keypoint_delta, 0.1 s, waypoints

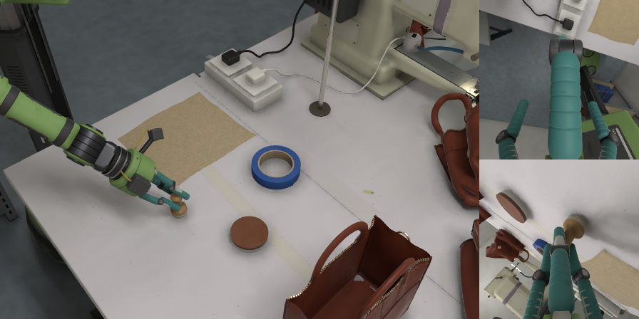R -134 887 678, 69 72 0, -72 69 1, 22. L -41 523 1188, 0 100 0, -9 0 -100, 102. Camera 935, 0 75 66, 100 1 0

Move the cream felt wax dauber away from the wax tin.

R495470485497502501504496501 L500500500
